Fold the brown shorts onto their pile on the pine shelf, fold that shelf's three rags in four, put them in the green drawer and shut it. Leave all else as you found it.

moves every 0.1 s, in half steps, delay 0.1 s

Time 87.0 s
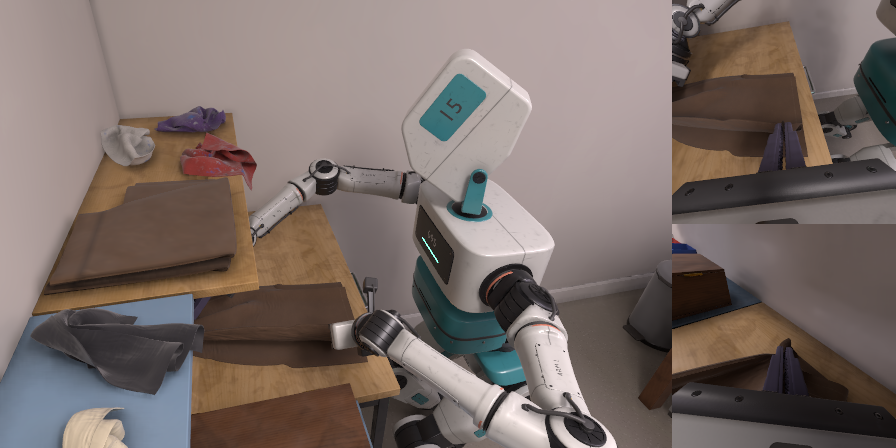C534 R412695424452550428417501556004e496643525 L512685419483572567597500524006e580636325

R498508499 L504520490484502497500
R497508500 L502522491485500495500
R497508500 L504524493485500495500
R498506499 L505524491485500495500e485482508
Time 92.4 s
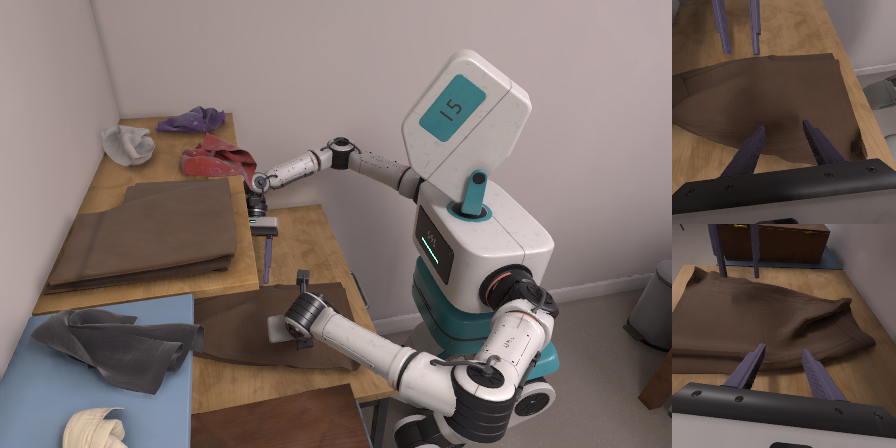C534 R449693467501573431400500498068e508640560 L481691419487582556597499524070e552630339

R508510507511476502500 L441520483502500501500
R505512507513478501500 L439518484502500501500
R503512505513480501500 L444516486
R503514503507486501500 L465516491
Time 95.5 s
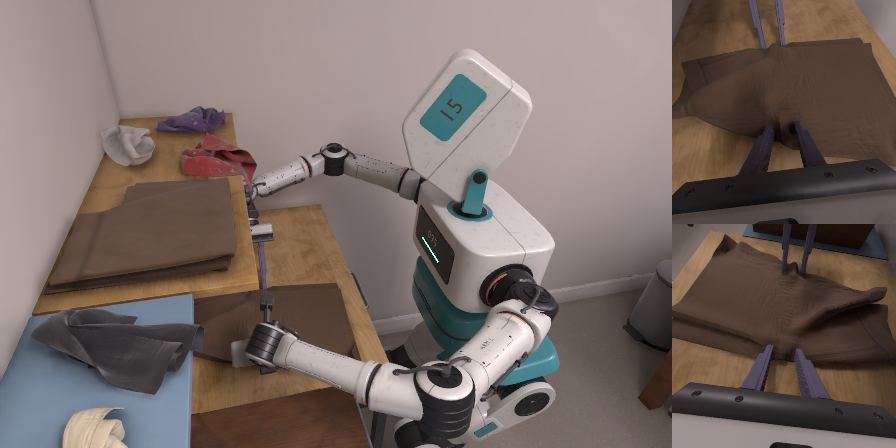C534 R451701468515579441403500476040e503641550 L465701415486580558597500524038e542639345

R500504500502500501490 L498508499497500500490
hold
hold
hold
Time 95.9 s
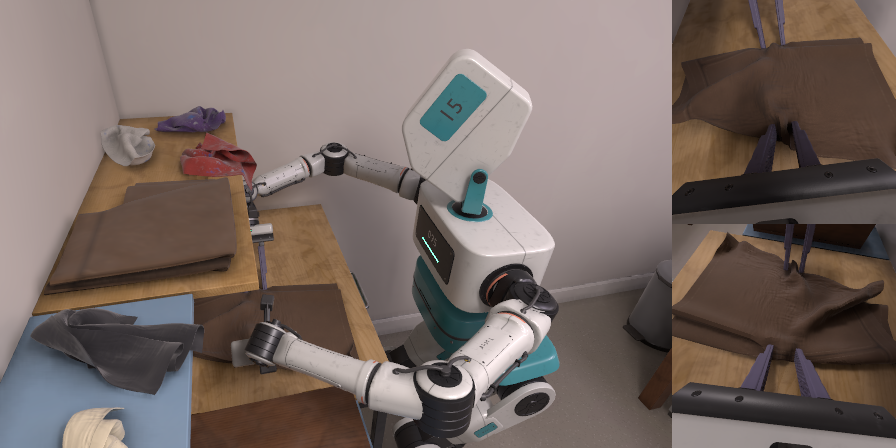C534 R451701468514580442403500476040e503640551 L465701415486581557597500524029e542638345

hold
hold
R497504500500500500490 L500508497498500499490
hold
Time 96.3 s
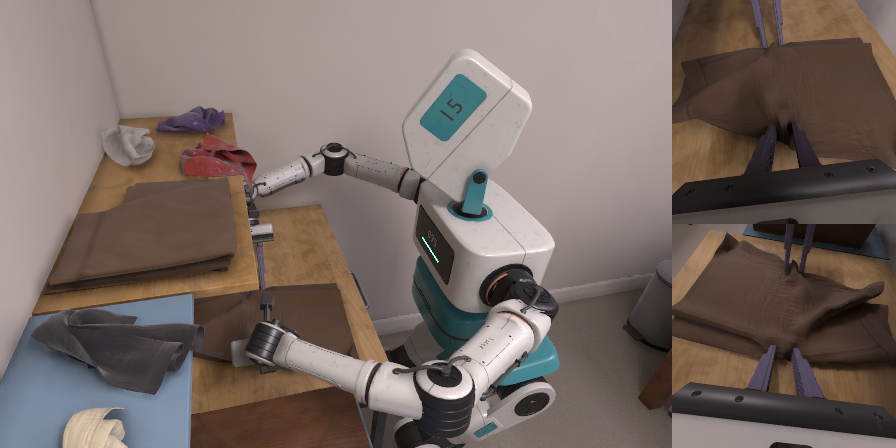C534 R451701468514580441403500476020e503641551 L465701415486581557597500524029e542638345

R500504500500500500497
hold
hold
hold
hold
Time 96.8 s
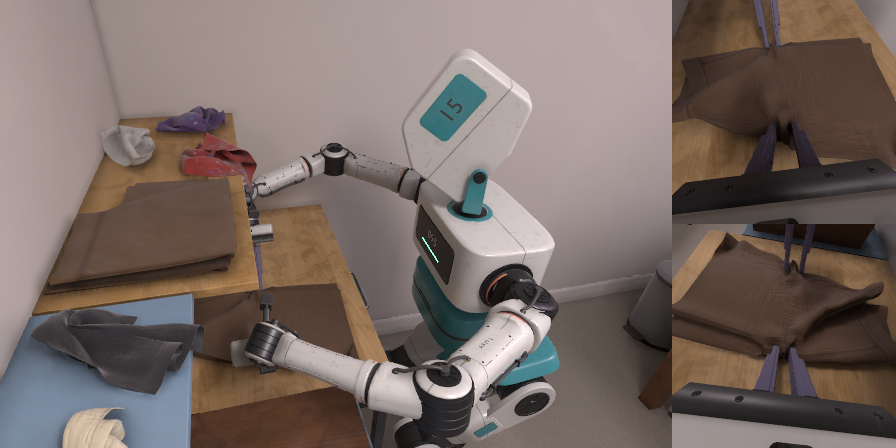C534 R451701468514580441403500476018e503641551 L465701415486581557597500524029e542638345

hold
hold
L500508500
R500504500501500498491 L500508500500498500490
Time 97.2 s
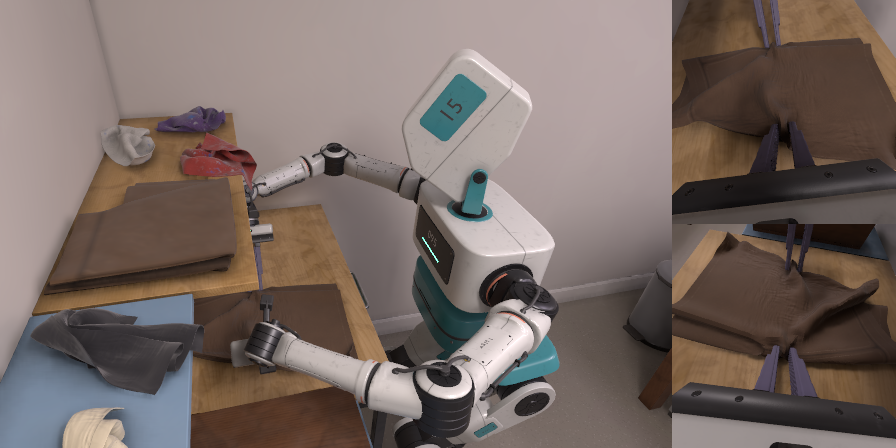C534 R451701468514580441403499476018e503641551 L465701415486581557597500524020e542638345

hold
L500508497
hold
hold
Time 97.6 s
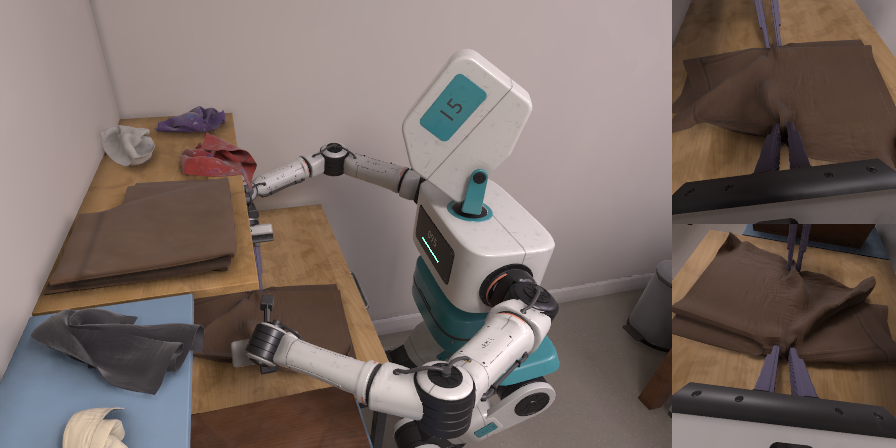C534 R451701468514580441403500476009e503641550 L465701415486580558597500524013e542638345

hold
R500504500500500500495 L500508497498500499494
R500504500500500500495 L500508497498500499494
L500508500497500500494
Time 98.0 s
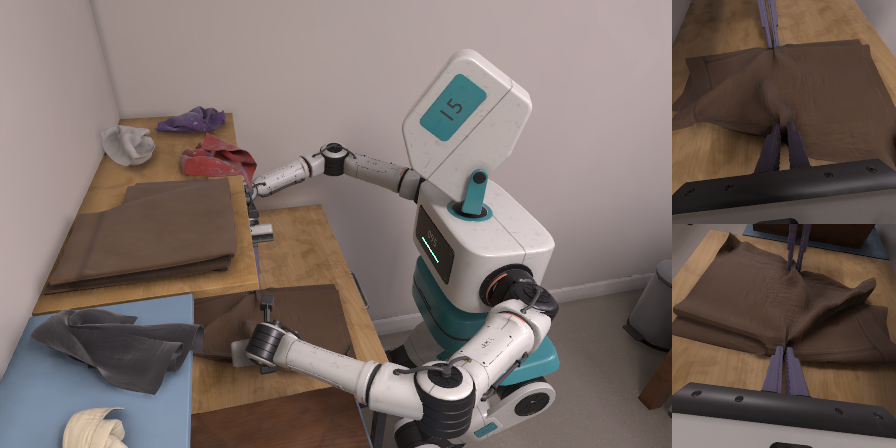C534 R451701468514580441403500476006e503641551 L465701415486580558597500524012e542638345

hold
L500508497498500499495
L500508497498500499495
L498508499500500500495
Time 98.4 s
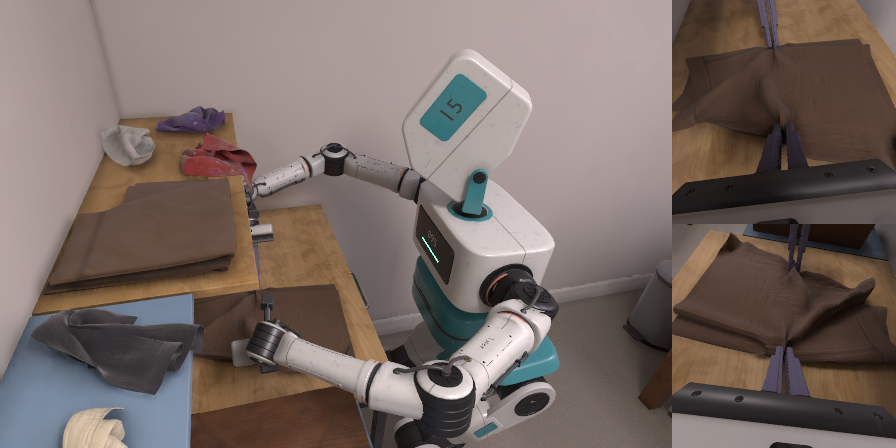C534 R451701468514580441403500476006e503641551 L465701415486581557597500524009e542638345

hold
hold
L500508497498500499500
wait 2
R507488501499500507500 L507492498498500506500
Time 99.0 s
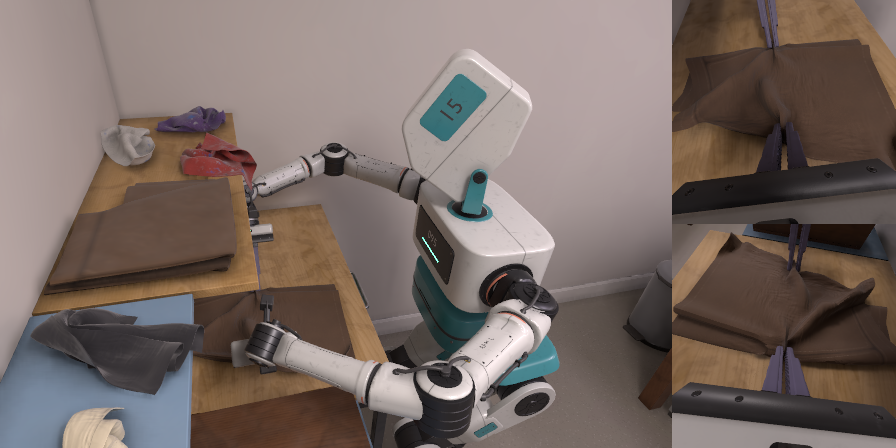C534 R451701468514580441403500476006e503641551 L465701415486580558597500524009e542638345

R514470499498500514500 L514474499494500513500
R518460500497500516500 L521462500494500516500
R521460500495500515500 L521460500497500516500
R525464498495500515500 L525464498498500514500e539474476
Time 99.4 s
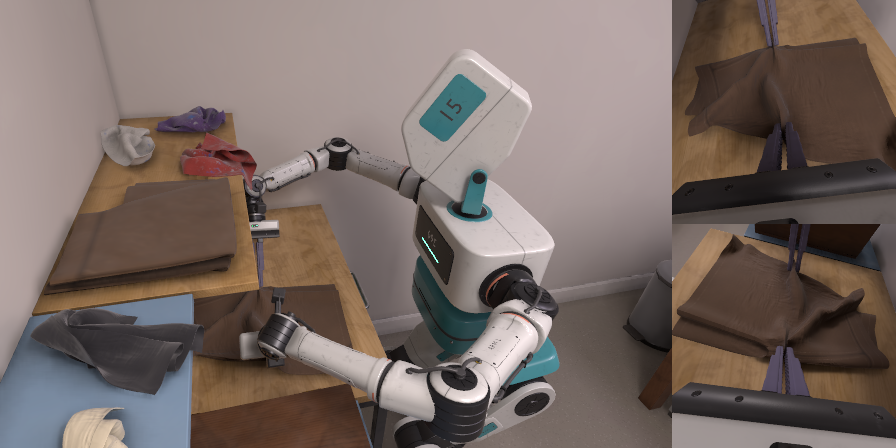C534 R454695468506580440403490476006e508637559 L468695414478581555596510524008e549634340

R530464497497500513500 L531466498497500513500
R535466496497498513500 L534466495497502513500
R536468495497498513500 L535468493497502513500
R536466492495500515500 L536468492497500513500
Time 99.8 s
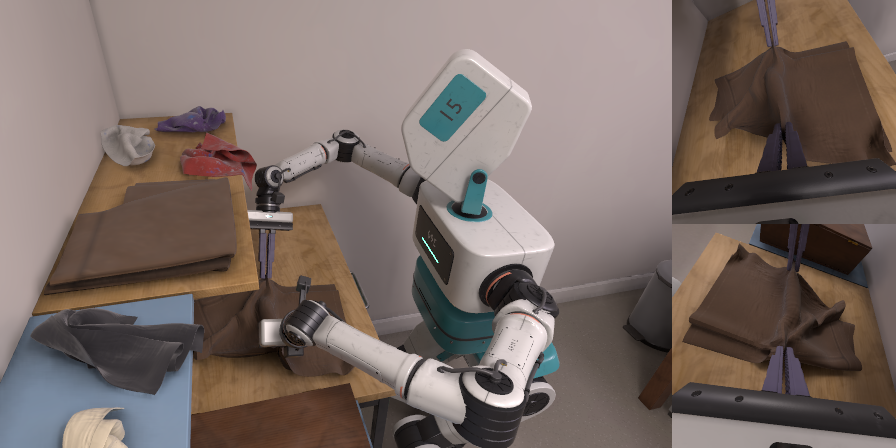C534 R461687467498578438405478476005e514634566 L475688414469579553595521523008e559630335

R535466490494500513500 L536468492497500513500
R532466491495498512500 L532466491497500513500
R528466490497498513500 L528464490497500513500
R522464490497500513500e518482513 L522464487497500513500
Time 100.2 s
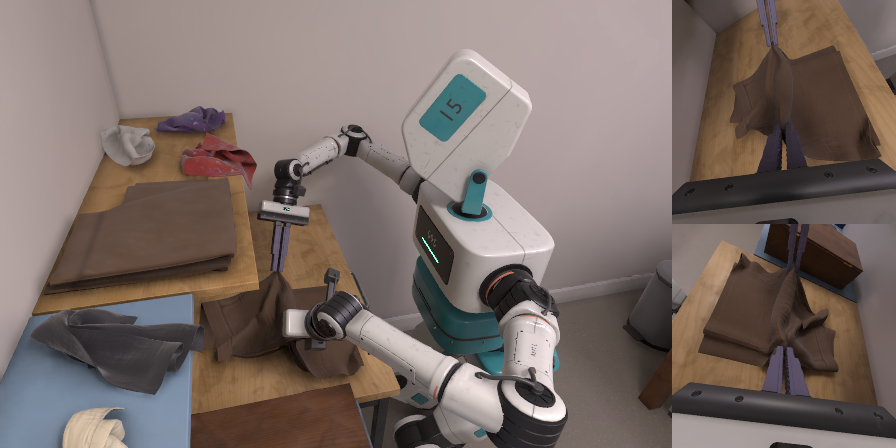C534 R468680465490575435408468477005e519632571 L482680412461577551592532523008e569628330

R518462489497500513500 L516462488497500513500
R513460488498500511500 L513460488496500510500
R513458488496500510500 L513458488496500510500
R512456486496500510500 L512456486496500510500
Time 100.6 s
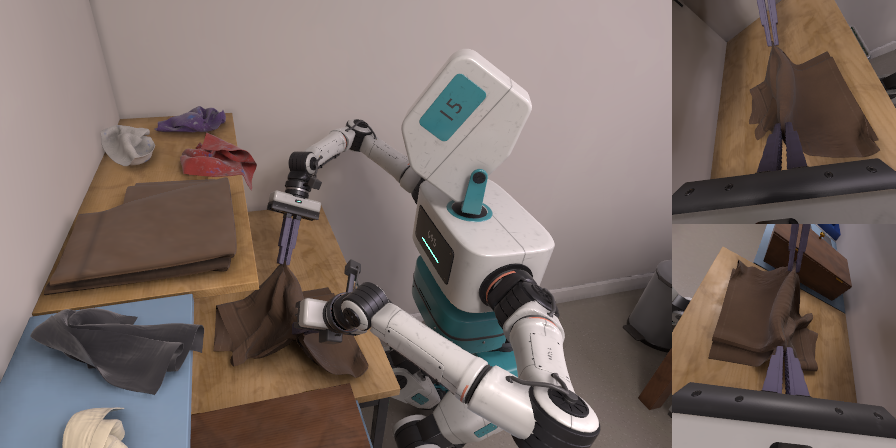C534 R472671463483573434412459478005e521629573 L486672409454574549589541522008e575628328

R510456488498500509500 L509454487499500510500
R509454487498500509500 L509454487499502510500
R507452485496500510500 L509452487496500510500e524492497
R505450485498500511500 L506450487496500510500e521486500
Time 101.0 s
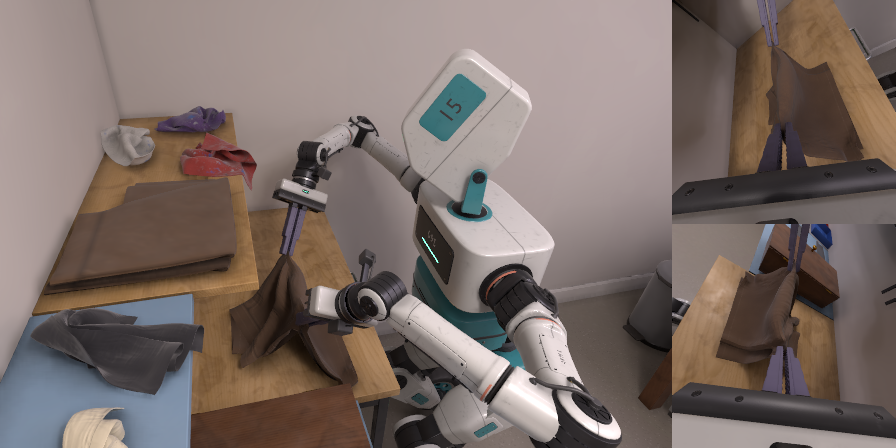C534 R474661460477570432415452479005e522626572 L488662406448571548585548521007e581627327

R503454487496500510500 L503454487498500509500e517492499
R502470491498500506500 L501472490
L500490497500500503500
hold
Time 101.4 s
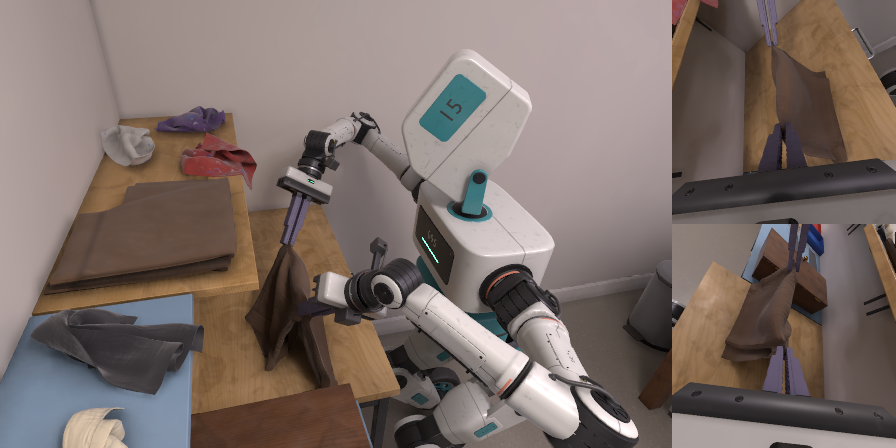C534 R475653457473568431418447480005e523623571 L489654404445569547583552520007e583626326

hold
hold
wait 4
R500498500
R500492500e503486500 L500492500e500492500
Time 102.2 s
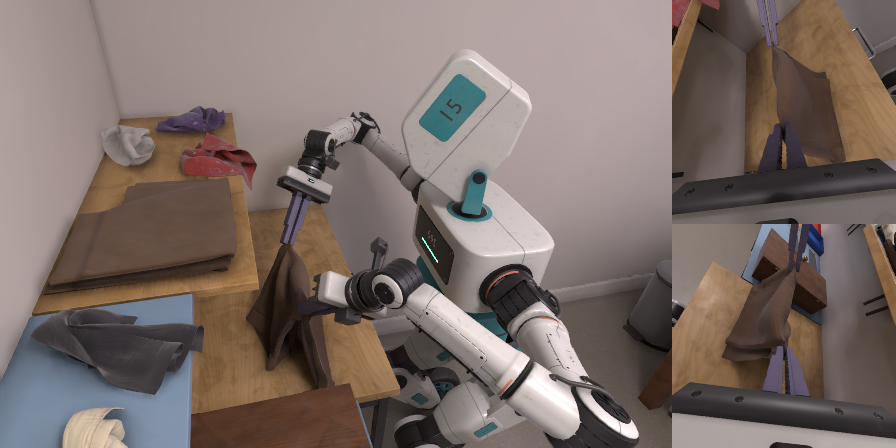C534 R475654458474568431418447480005e523623571 L489654404444569547582553520007e583626326

R500482500e503476500 L500482500e500482500
R500472500e500470500 L501472498e500472500
R500464500e500464500 L501464498e500464500
R500456500e500458500 L500456500e500458500
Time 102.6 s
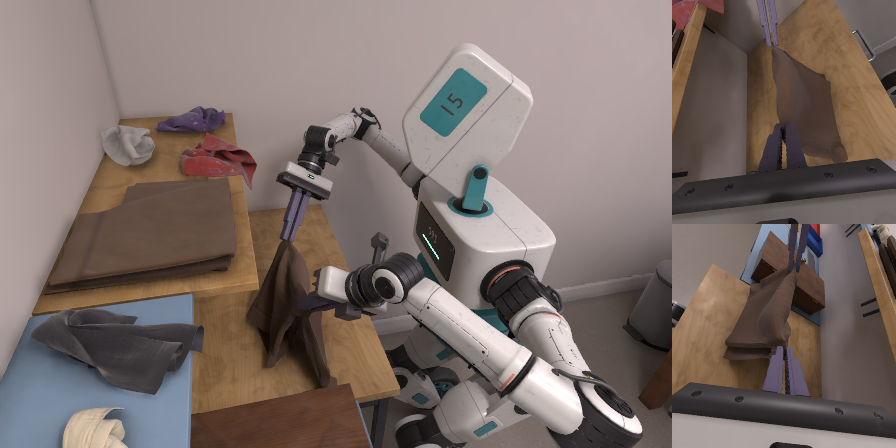C534 R475649457474568431418447480005e523617571 L489649404444569547582553520007e583621326

R500450500e501454498 L500450500e499454502
R500448500e501456498 L500448500e499456502
R502454501e500460500 L500454500e499460502
R500458500e500462500 L500458500e500460500
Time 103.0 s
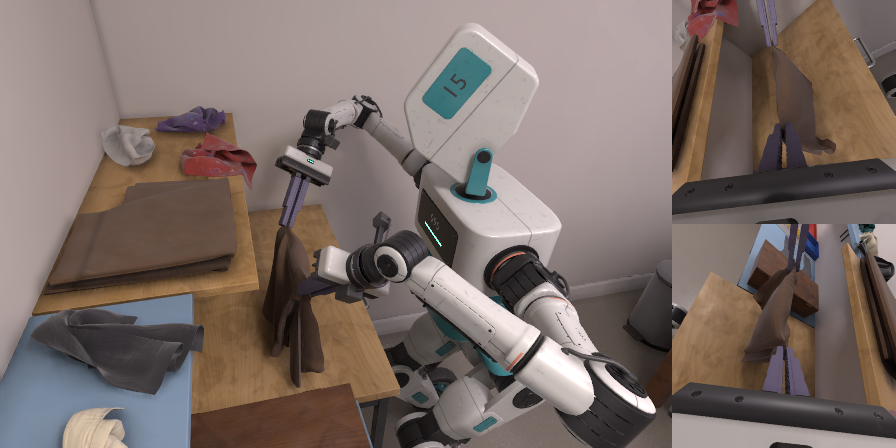C534 R475638457474568431418447480005e523607571 L489638404444569547582553520007e583611327

R500460500e500462500 L501460498e500460500
R500462500e500460500 L501462498e500462500
R502460501e500460500 L500460500e500460500
R500460500e502460501 L500460500e500460500
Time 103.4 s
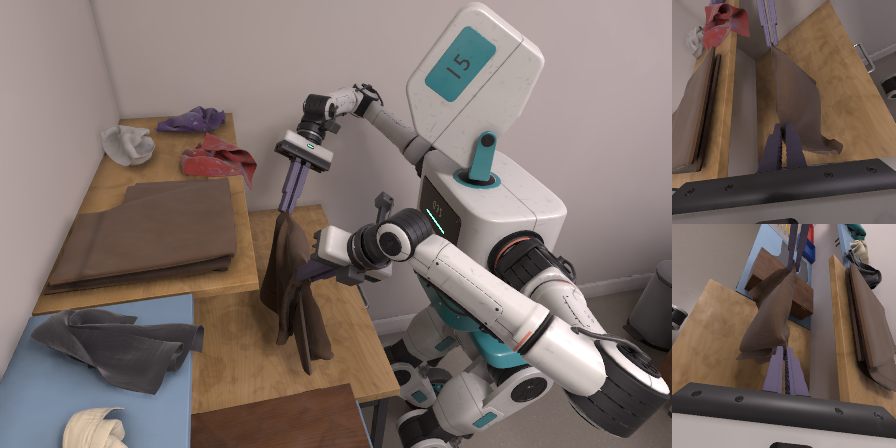C534 R475629457474568431418447480005e523598571 L489629404444569547582553520007e583602327

R500460500e500460500 L500460500e500460500
R500460500e500460500 L500460500e500460500
R500458500e500460500 L500458500e500460500
R502460501e500460500 L500460500e500460500
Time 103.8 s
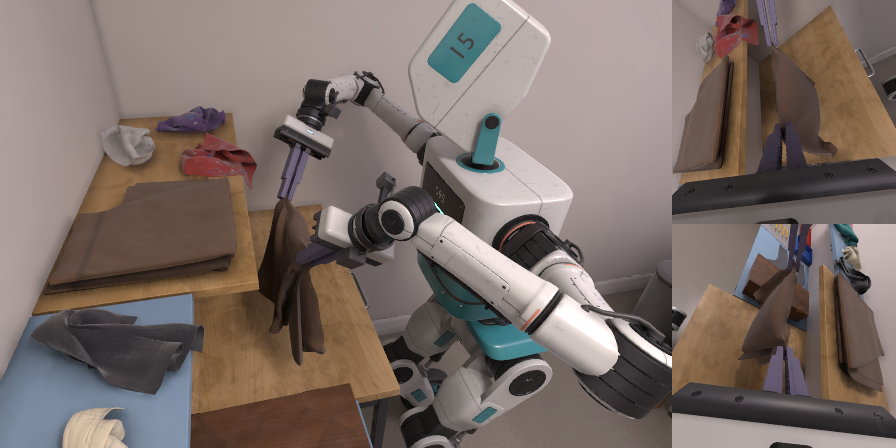C534 R475620457474568431418447480005e523589571 L489620404444569547582553520007e583593327

R502460501e500458500 L500460500e500458500
R500456500e500456500 L501456498e500456500
R500456500e500456500 L501456498e500456500
R500456500e500456500 L500456500e500456500
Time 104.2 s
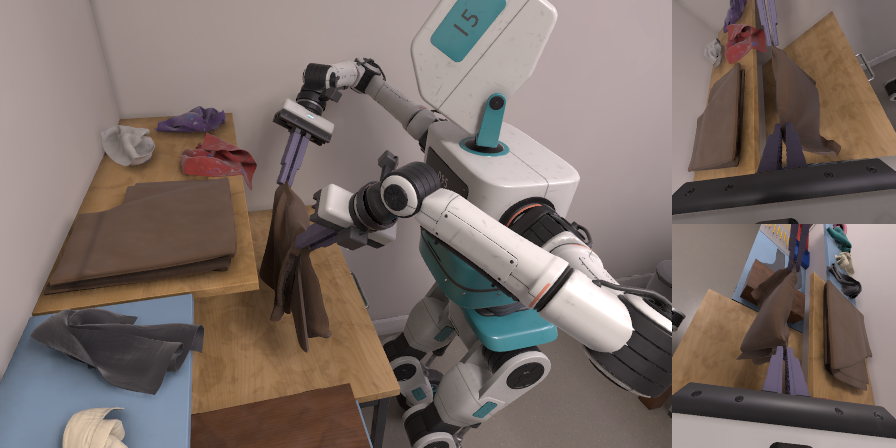C534 R475611457474568431418447480005e523579571 L489611404444569547582553520007e583584327

R500454500e500456500 L500454500e499456502
R500454500e500458500 L502456501e500456500
R500456500e500456500 L502456501e500456500
R500458500e502456501 L500456500e500456500
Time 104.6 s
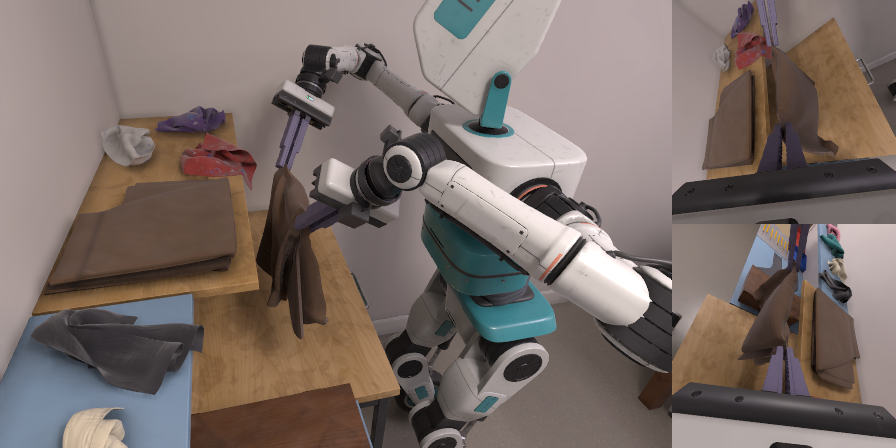C534 R475601457474568431418447480005e523570571 L489601404444569547582553520007e583574327

R502460501e502458501 L500460500e500458500
R502468501e500462503 L500468500e501462498
R500478500e499472502 L501478498e503474500
R500488500e500486500 L500488500e500486500
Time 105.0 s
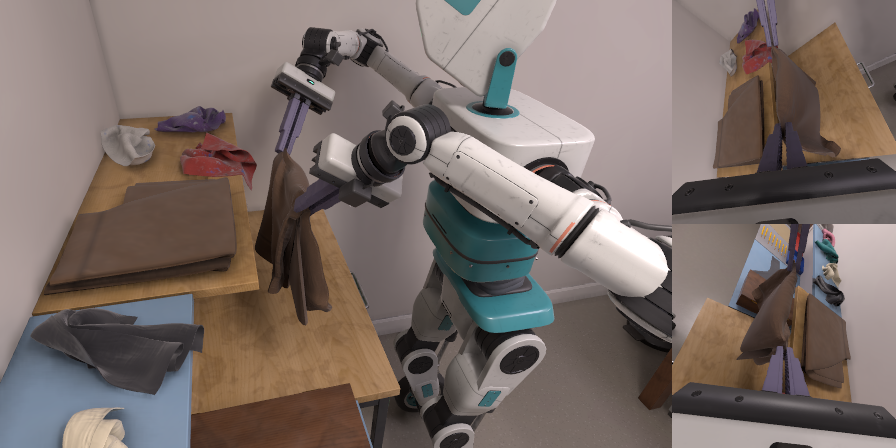C534 R475593457474568431418447480005e523562571 L489593404444569547582553520007e583566326

L500496500
hold
hold
hold
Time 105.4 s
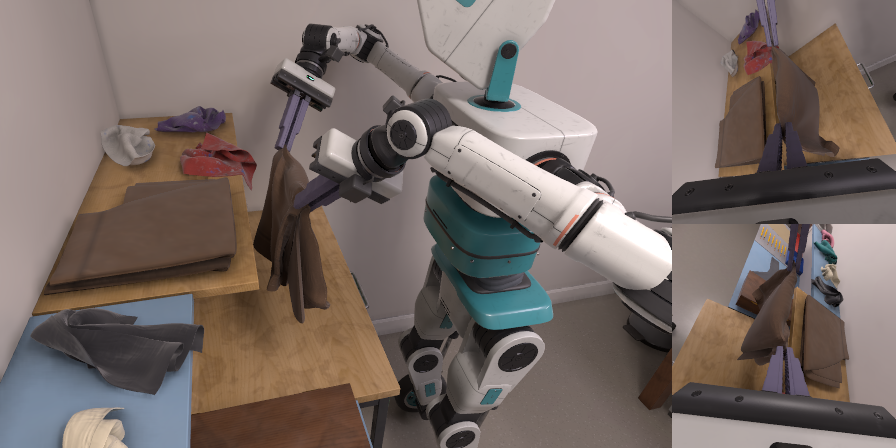C534 R475593457474568431418447480005e523561571 L489593404444569547582553520007e583565326

hold
hold
hold
R500498500
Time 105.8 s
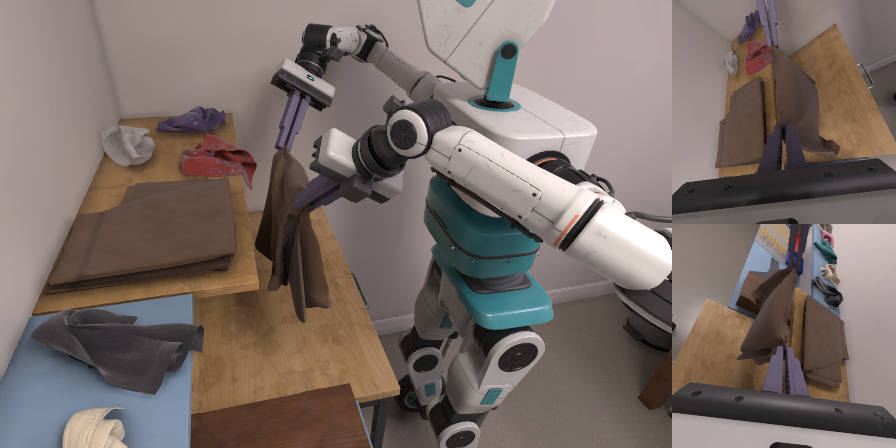C534 R475592457474568431418447480005e523561571 L489593404444569547582553520007e583565326

hold
hold
hold
R497464500498500509500 L498462499498500509500
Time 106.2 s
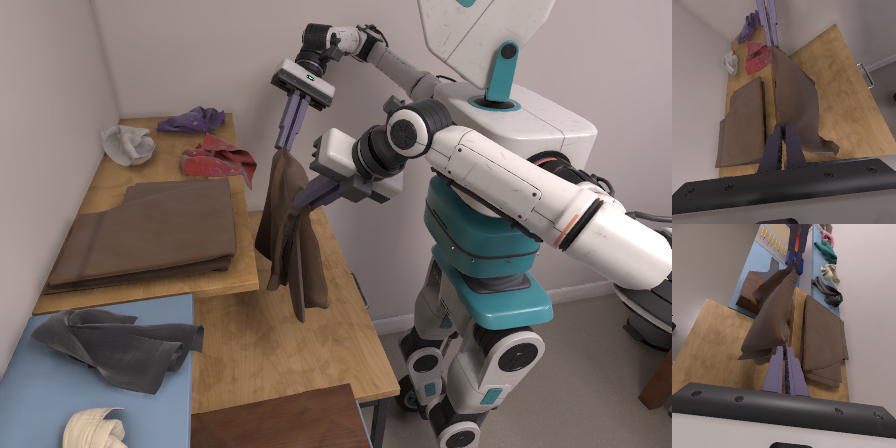C534 R475592457474568431418447480005e523561571 L489593404444569547582553520007e583565326

R496430499496500520500 L495426496494500519500
R494416500496500523500 L495414496493498523500
R493420499494500522500 L494418495494498522500
R490424496494500522490 L491420492496500523500
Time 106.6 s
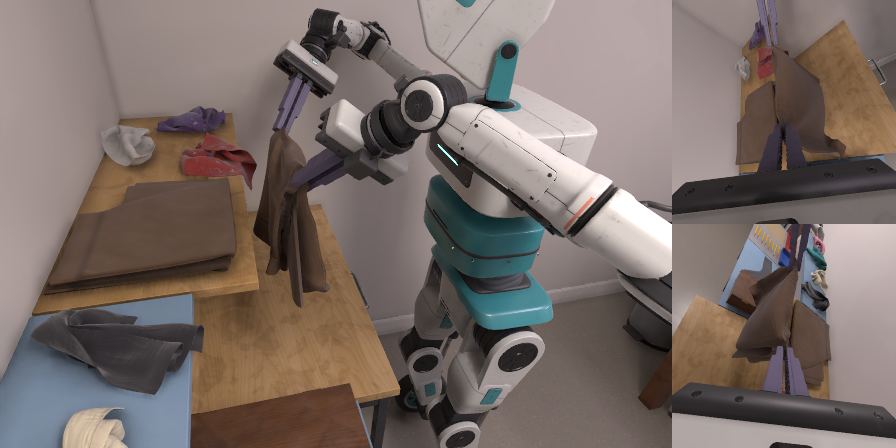C534 R474578457465562430425436481005e525558571 L488578403435562544575564518006e584562327

R490426496494500522500e511480499 L488422492496500523500e509482505
R490424496493500523500e513480498 L488422492495500524500
R487424497493500523500e508484497 L487420491495500524500
R478422494493500523500e501484490 L476418487495500524500
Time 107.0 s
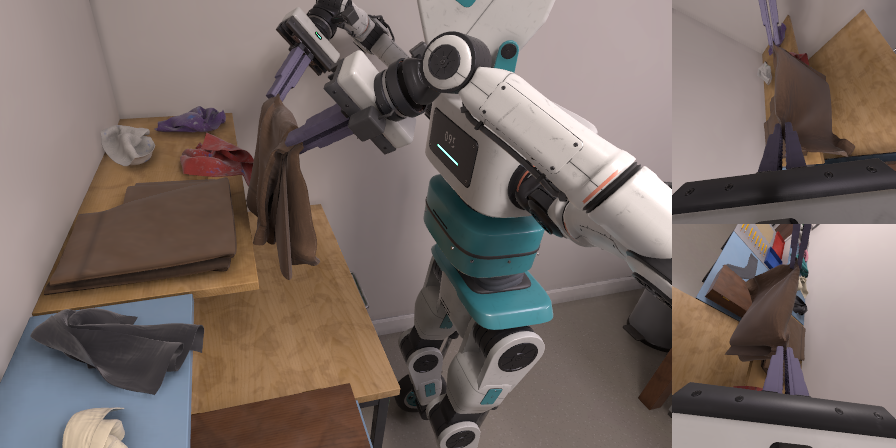C534 R472562457456552427437424484004e527554571 L485561401426552542562577516006e585559328

R468418491493500523500e496482486 L465414485493500526500
R461422487493500526500 L456422483493500526500
R455430485493500526500 L451434484493500526500
R451452484492502525500 L448458481495500524500
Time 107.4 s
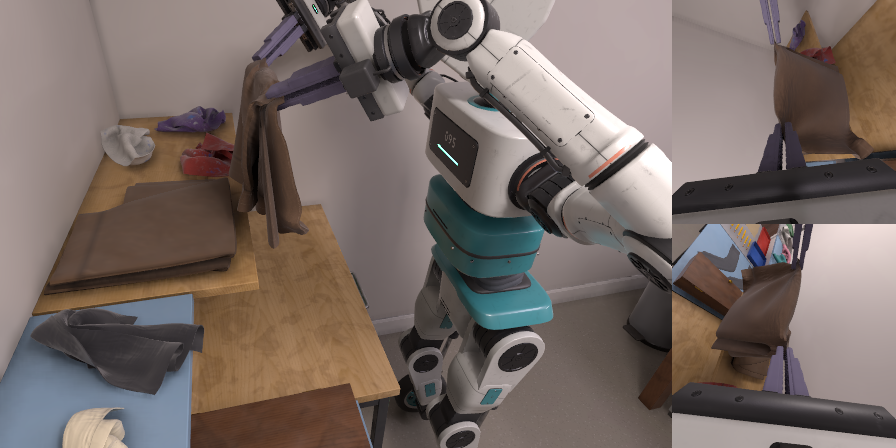C534 R464545454447540425452413487004e525550567 L477544398417539540547587512006e582556330

R448472484493502523500 L446480482494500522500
R445486484496502520500 L443490480496500520500
R441492483496502517500 L438494480497502519500
R436496482494504516500e481502479 L433496479497504516500
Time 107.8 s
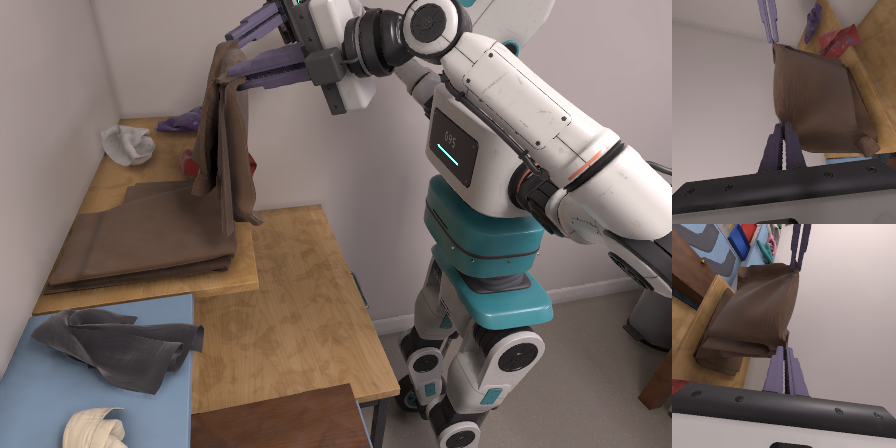C534 R452539450441529424466406491004e520551563 L465539394412528539533594508006e577557330

R432496481496504517500e481500476 L431496479497502516500e469504508
R428496480496504517500e475504471 L426496478496502517500e464504511
R424496481496504517500e472508465 L422498477496502517500e455510512
R418498479496504517500 L415498476498502517500e446516517
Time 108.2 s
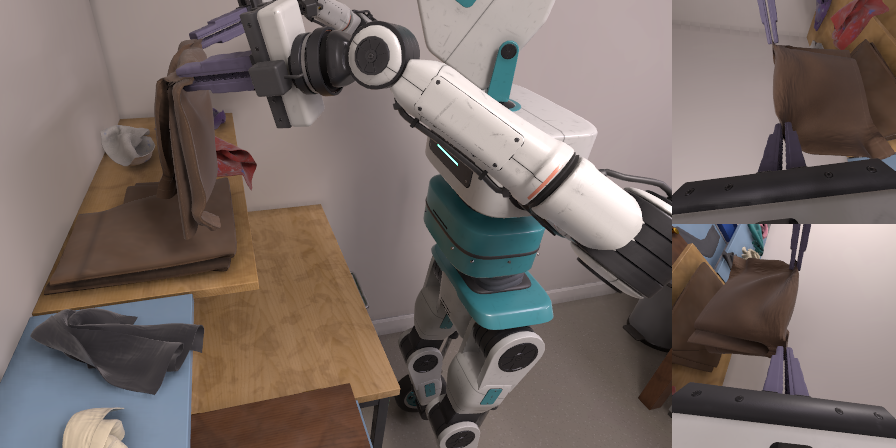C534 R437539446437519425477403495004e515552556 L448539390411519541522597504006e568559333

R421498479496504517500 L418498476500502516500e445518518
R451498486 L449498485499500510500
L487498494
L506494500
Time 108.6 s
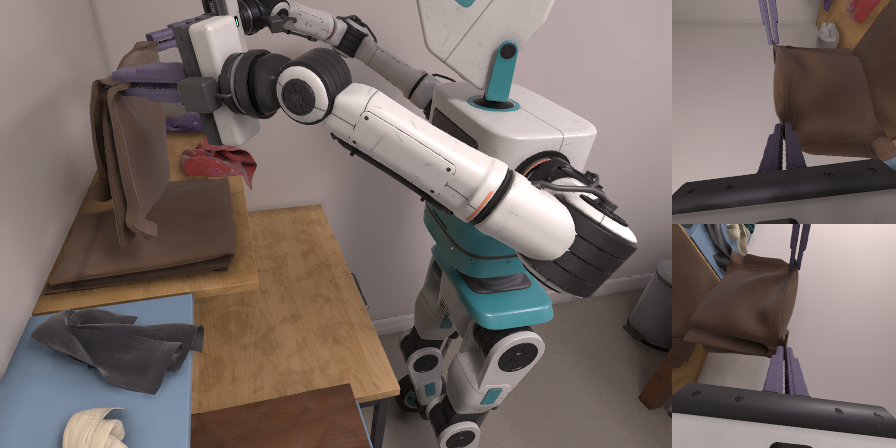C534 R423539442434512426486401497004e510554550 L434539386410512542514599503006e560562336

R506494502499500502500 L506494500499500502500
R499500502
hold
hold
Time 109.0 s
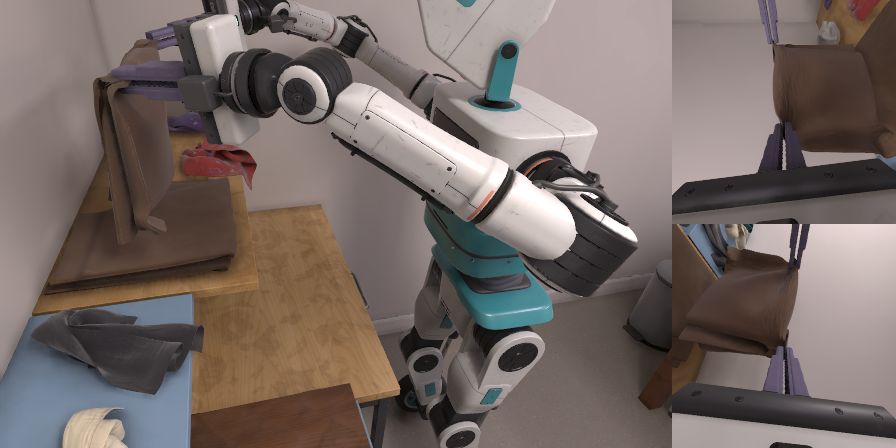C534 R424538442434511426486401497004e511554550 L435538386410511542514599503006e561561336

hold
L500500500
hold
hold
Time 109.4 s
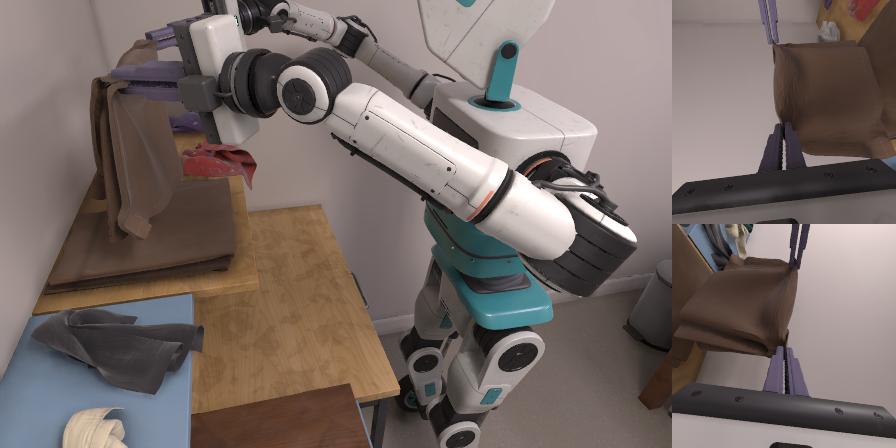C534 R424538442434511426486401498004e511554550 L435538386410511542514599503006e561562336

hold
hold
hold
hold
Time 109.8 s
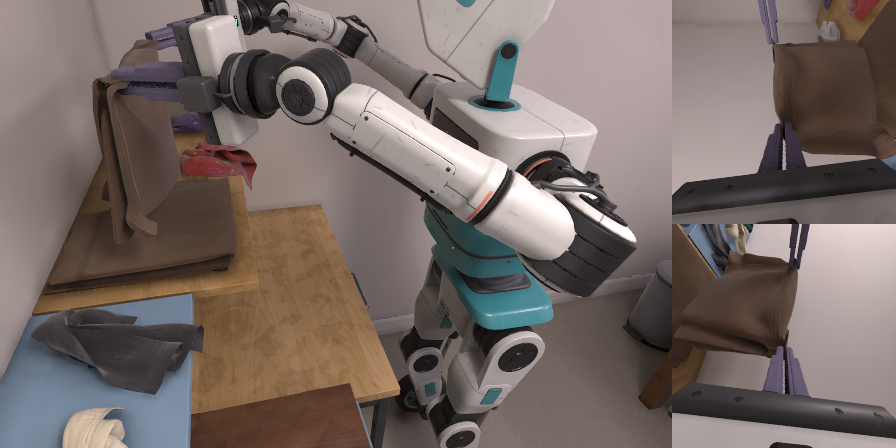C534 R424538442434511426486401498004e511554550 L435538386410511542514599503006e561562336

hold
hold
hold
hold
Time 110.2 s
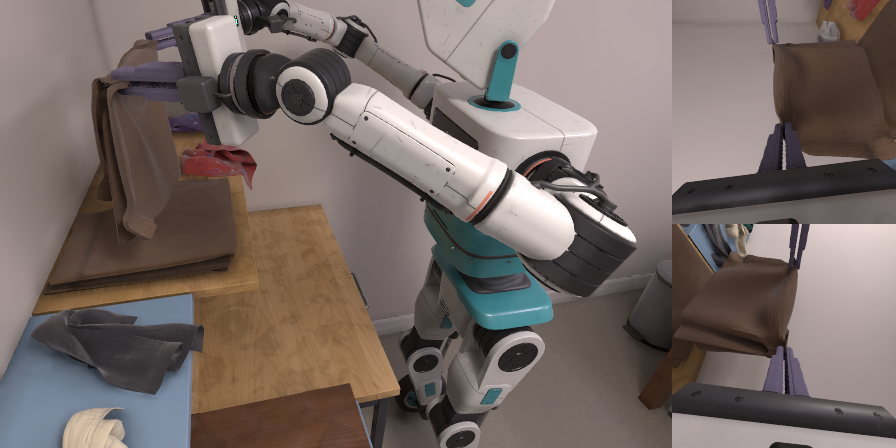C534 R424538442434511426486401498004e511554550 L435539386410511542514599503006e561562336

hold
hold
hold
hold
